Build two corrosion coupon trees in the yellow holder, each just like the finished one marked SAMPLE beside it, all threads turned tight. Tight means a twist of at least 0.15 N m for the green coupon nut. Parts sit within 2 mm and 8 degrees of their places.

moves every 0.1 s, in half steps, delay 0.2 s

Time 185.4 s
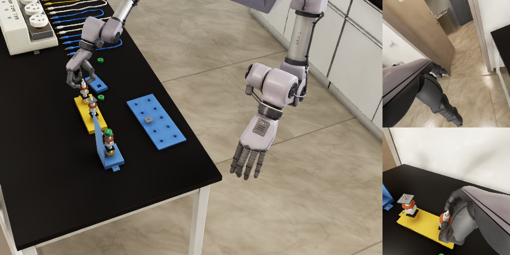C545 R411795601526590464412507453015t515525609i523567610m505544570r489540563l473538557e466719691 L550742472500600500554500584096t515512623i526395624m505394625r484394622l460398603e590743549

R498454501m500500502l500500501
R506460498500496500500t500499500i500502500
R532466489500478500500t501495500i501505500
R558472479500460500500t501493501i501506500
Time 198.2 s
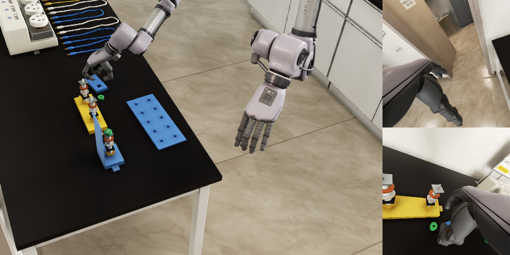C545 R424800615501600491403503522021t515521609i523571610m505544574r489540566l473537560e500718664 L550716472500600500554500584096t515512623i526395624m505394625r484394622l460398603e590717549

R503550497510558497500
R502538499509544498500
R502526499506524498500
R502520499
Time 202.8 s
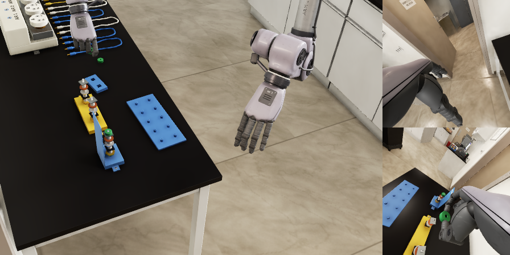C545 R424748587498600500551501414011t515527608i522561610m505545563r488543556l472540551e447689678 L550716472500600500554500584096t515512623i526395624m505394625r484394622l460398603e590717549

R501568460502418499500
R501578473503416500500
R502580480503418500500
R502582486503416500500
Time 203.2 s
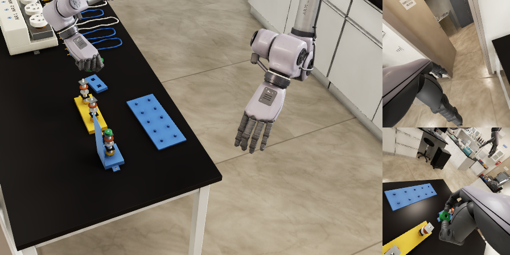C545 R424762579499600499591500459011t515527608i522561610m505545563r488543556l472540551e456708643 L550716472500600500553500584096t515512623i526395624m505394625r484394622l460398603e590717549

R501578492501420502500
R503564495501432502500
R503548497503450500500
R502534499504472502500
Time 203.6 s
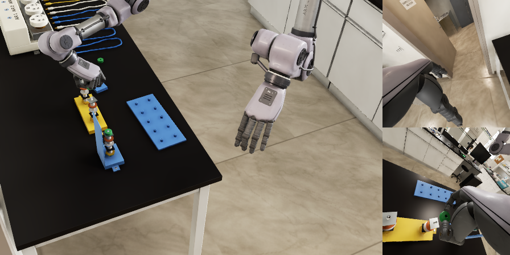C545 R424779577500600498599500515011t515527608i522561610m505545563r488543556l472540551e460709617 L550716472500600500553500584096t515512623i526395624m505394625r484394622l460398603e590717549

R502520499503490503500
R502512499
R500504500
hold
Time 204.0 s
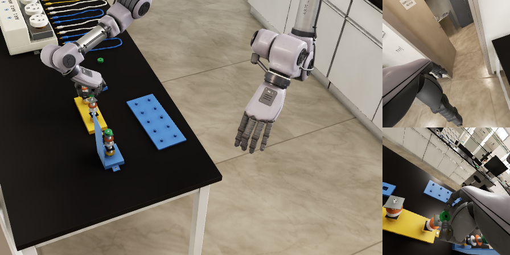C545 R425784576500600499596500528011t515527608i522561610m505545563r488543556l472540551e461707610 L550716472500600500554500584096t515512623i526395624m505394625r484394622l460398603e590717549

hold
R500502500
R498504501
R498506501
R500508500
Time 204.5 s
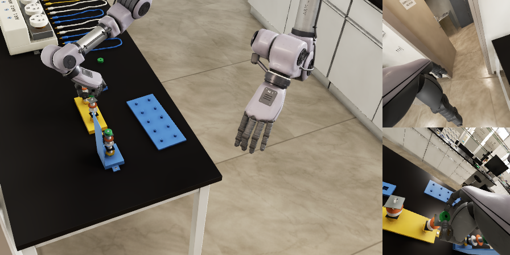C545 R425784576500600500596500528011t515527608i522561610m505545563r488543556l472540551e461707610 L550716472500600500554500584096t515512623i526395624m505394625r484394622l460398603e590717549

R500510500
R500510500
R500510500
R499510498
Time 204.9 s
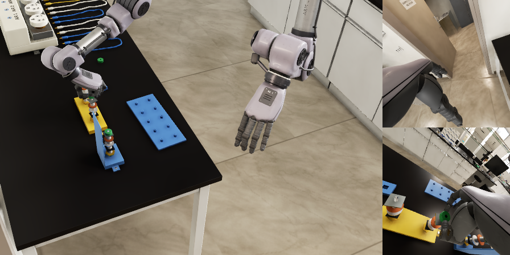C545 R425786577500600500596500527011t515527608i522561610m505545563r488543556l472540551e460706608 L550716472500600500554500584096t515512623i526395624m505394625r484394622l460398603e590717549

R500510500
R500508500500508500500
R499506498500546500500
R496502498500588500500
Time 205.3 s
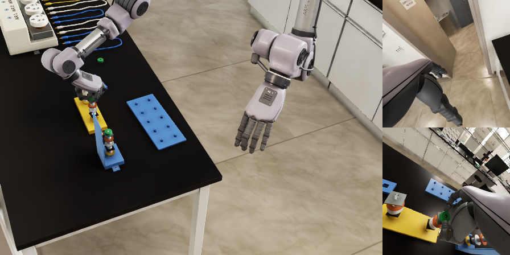C545 R425789577500600500596500527011t515527608i522561610m505545563r488543556l472540551e460705607 L550716472500600500554500584096t515512623i526395624m505394625r484394622l460398603e590717549

R497502503498608501500
R498502501498610501500
R498502501497610500500
R496502501497610500500
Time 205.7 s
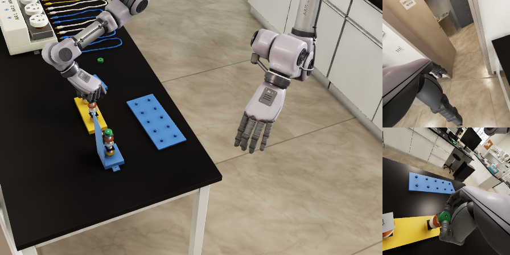C545 R424789576498600501593502463011t514527609i522561610m505545563r488543556l472540551e460711628 L550716472500600500554500584096t515512623i526395624m505394625r484394622l460398603e591717549

R498502504497610500500
R500502503497612500500
R500502503497612500500
R500502503497610503500
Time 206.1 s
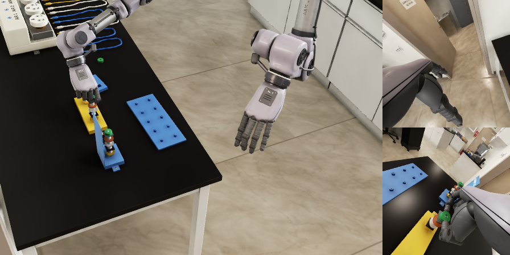C545 R423789576499600502536502407011t514527609i522561610m505545563r488543556l472540551e469715651 L550716472500600500554500584096t515512623i526395624m505394625r484394622l460398603e591717549

R501502504497608503500
R501500504498602501500
R501500504500600503500t503507498i499493496l500501500
R501502502500602503500
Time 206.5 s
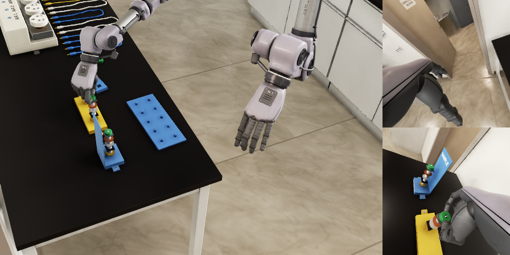C545 R423789577501600501458501409011t514527609i522561610m505545563r488543556l472540551e487719655 L550716472500600500554500584096t515512623i526395624m505394625r484394622l460398603e590717549

R504502502501604502500
R504500502501606502500
R504500502503610503500
R503500500503612503500
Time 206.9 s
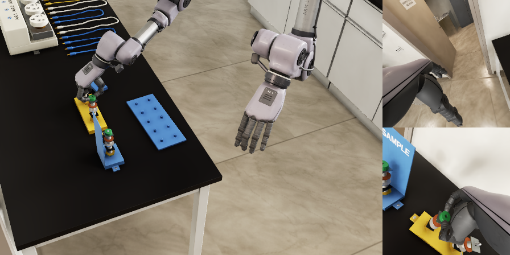C545 R423789578502600500407502465011t515527609i522561609m505545563r488543556l472540551e499722644 L550716472500600500554500584096t515512623i526395624m505394625r484394622l460398603e590717549

R503500500501614502500
R504500499503612500500
R504500499503612500500
R504500499502612499500t502506498
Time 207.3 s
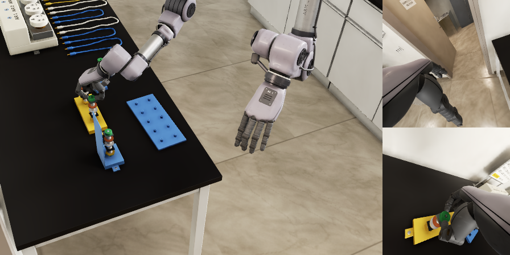C545 R423789578501600499411501545011t515527609i522561609m505545563r488543556l472540551e497721625 L550716472500600500554500584096t515512623i526395624m505394625r484394622l460398603e590717549

R504500499503610497500t501503499i500497498
R504500499503610497500t500499500i500500501
R502498499502554499500i500501500
R498496501502464499500t500499500
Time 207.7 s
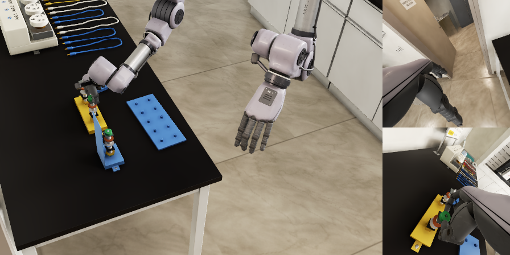C545 R424789578500600499473501596011t515527608i522561609m505545563r488543556l472540551e483715608 L550716472500600500554500584096t515512623i526395624m505394625r484394622l460398603e590717549

R503500503502408499500t500499500i500501500
R500498503502392499500t500498500i500501500
R496496501501388502500t500495500i500504499
R496498501500388503500
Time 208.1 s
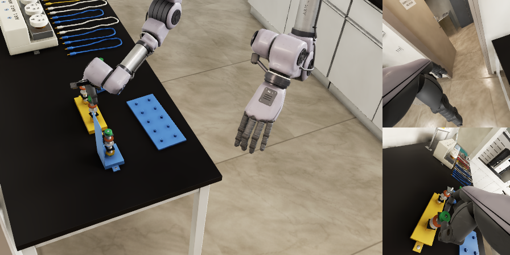C545 R424789578502600499447501585014t515525609i522563610m505545563r488543556l472540551e492719617 L551716472500600500554500584096t515512623i526395624m505394625r484394622l460398603e591717549

R498500501498388501500t500499500i500505500m500499505r500498504l500498503
R496498501498390501500t500502500m500500506r500499505l500499504
R496498498498388501500t500503500m500500506r500500506l500499504
R497498497497390500500m500500506r500499506l500499505
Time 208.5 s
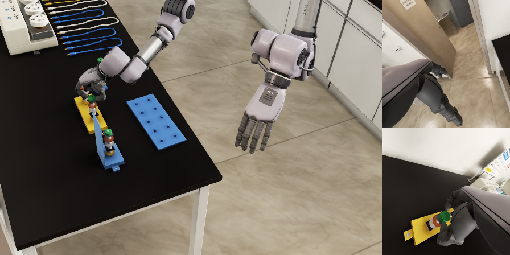C545 R423788578502600501402501518020t515521609i523568609m505544566r488541558l472539553e500722636 L550716472500600500554500584096t515512623i526395624m505394625r484394622l460398603e591717549

R497498497497390500500m500499505
R495496497497394500500r500499503l500499503
R496496495497392500500m500500502r500500502
R499496496497394500500m500500501
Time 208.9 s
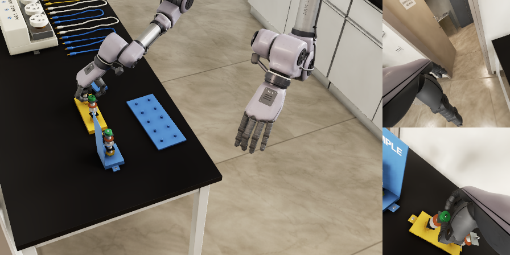C545 R423789578500600502427502432017t515524609i523569609m505543573r489540565l473538558e493721651 L550716472500600500554500584096t515512623i526395624m505394625r484394622l460398603e591717549

R502498496497392500500l500500501
R501498494497390497500
R501496494499390496500
R501494494497388497500
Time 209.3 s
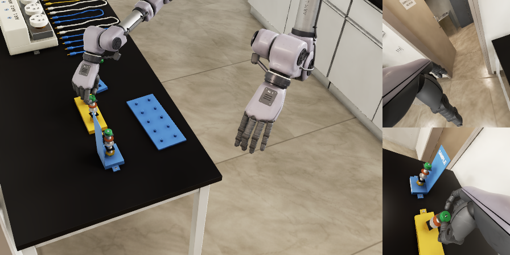C545 R423789577498600502487502401017t515524609i523569609m505544574r489540566l473538559e476716655 L550716472500600500554500584096t515512623i526395624m505394625r484394622l460398603e590717549

R502496496497388497500
R503498497500388497500
R503496497500388497500
R504496499502390499500
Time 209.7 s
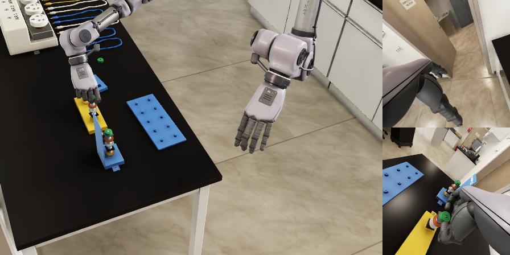C545 R423788576498600500565501424017t515524609i523569609m505544574r489540566l473538560e462713639 L550716472500600500554500584096t515512623i526395624m505394625r484394622l460398603e590717549

R504498499502388499500
R506500501503388497500
R504498499504410499500t500503500i500497500
R504500499503454500500t500505500i499495500
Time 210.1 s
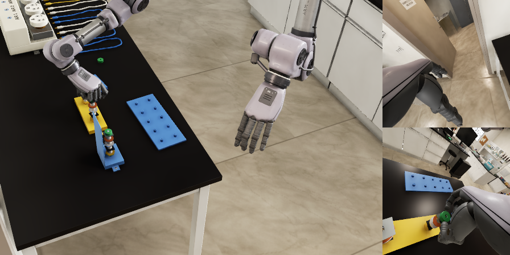C545 R424789576499600498600501497017t515524609i523569609m505544574r489540566l473538560e459707613 L550716472500600500554500584096t515512623i526395624m505394625r484394622l460398603e590717549

hold
R498500501i499495500
Rt500497500i500499500
Rt501499499i500498499m500500499r500500499l500500499
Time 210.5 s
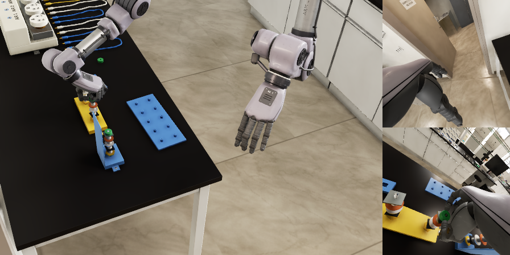C545 R425789577500600499596501527011t515528609i522564610m505544574r489540566l473538560e460705607 L550716472500600500554500584096t515512623i526395624m505394625r484394622l460398603e590717549

Rt501503498i500496498m500500497r500500497l500500497
Rt501506497i500495497
R500500500500504500500m500500497r500500497
R499500498500542500500t500507498i499494498m500500497r500500497l500500498
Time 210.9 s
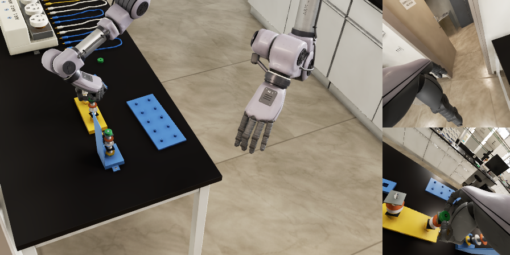C545 R425789576500600499596501527011t516527608i522562609m505544572r489540564l473538558e460705607 L550716472500600500554500584096t515512623i526395624m505394625r484394622l460398603e590717549

R496500498500586500500m500500497l500500498
R494500502500608500500t501506499m500500497r500500497l500500498
R496500501499610498500m500500497l500500498
R497500500497610500500i499494497m500500497r500501497l500501498
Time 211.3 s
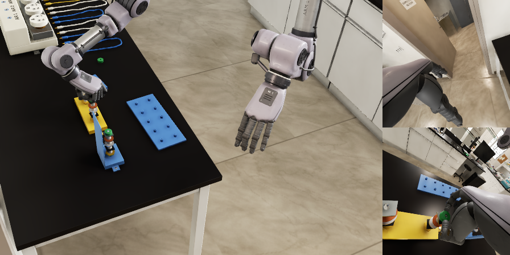C545 R424789576499600500599501485010t514528608i522562609m505544569r489540561l473538555e459709621 L550716472500600500554500584096t515512623i526395624m505394625r484394622l460398603e591717549

R497500503497612500500
R498500504497612500500m500500497r500501498l500501498
R498500501497612500500
R498500501497610500500m500501498r500501498l500501498
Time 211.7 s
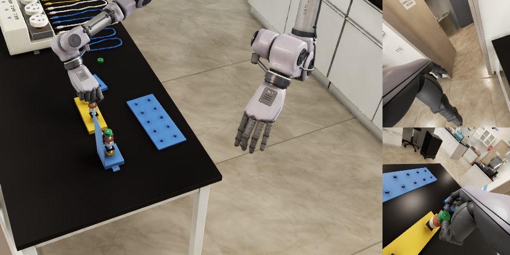C545 R423789576499600502556502417010t514528608i522562609m505544565r488541558l473539553e466714646 L550716472500600500554500584096t515512623i526395624m505394625r484394622l460398603e591717549

R498500504498612501500
R500500503498608501500
R501500502498608504500
R503498503500608503500
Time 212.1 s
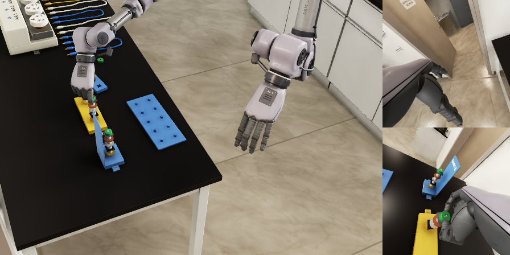C545 R423789577501600502478502403010t514528608i522562609m505545563r488542556l472540551e481718656 L550716472500600500554500584096t515512623i526395624m505394625r484394622l460398603e591717549

R503498503500604503500
R501500502501608504500
R503500500503610503500
R503500500501610502500
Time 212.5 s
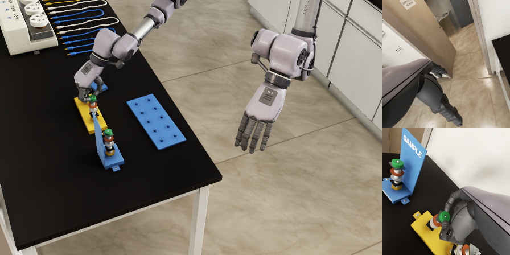C545 R423789578502600501414502448010t514528608i522562609m505545563r488542556l472540551e497721647 L550716472500600500554500584096t515512623i526395624m505394625r484394622l460398603e590717549

R503500500501610502500
R503500500503612500500
R504500499503612500500
R504498499503612500500
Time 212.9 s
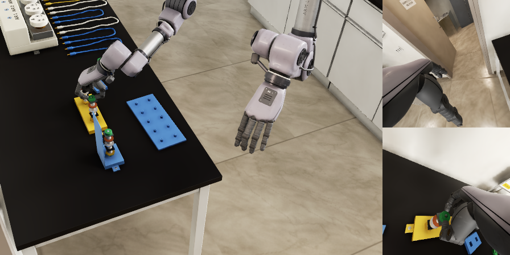C545 R423789578502600499404502528010t514528608i522562609m505545563r488542556l472540551e498722629 L550716472500600500554500584096t515512623i526395624m505394625r484394622l460398603e590717549

R504498499503610500500t503506498i500495498
R503498497504612499500t501503499i500497499
R503498497503608497500t499500500i500500499
R500496497502544499500t499499500i500501500
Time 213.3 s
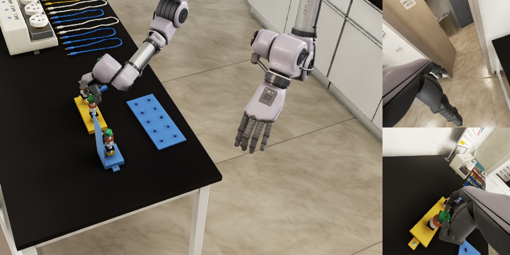C545 R424789578500600498456502590010t515528608i522562609m505545563r488542556l472540551e487717611 L550716472500600500554500584096t515512623i526395624m505394625r484394622l460398603e590717549

R498496501502456499500t500499500
R502500506502406499500t501498500i500501500
R498498504501392502500t500497500i500502500
R496498501501390502500t500496500i500504500
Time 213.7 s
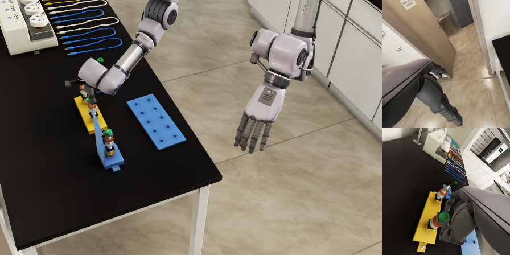C545 R424788578501600499463502593012t514527608i522563609m505545563r488542556l472540551e489718613 L550716472500600500554500584096t515512623i526395624m505394625r484394622l460398603e590717549

R497498500500388500500t500498500i500504500m500499504r500499503l500499503
R497500500498388501500t501500500i500503500m500500506r500499505l501498505
R494498499497388503500m500500506r500499505l501498506
R496498498498390501500i500501501m500500506r500499506l500499505
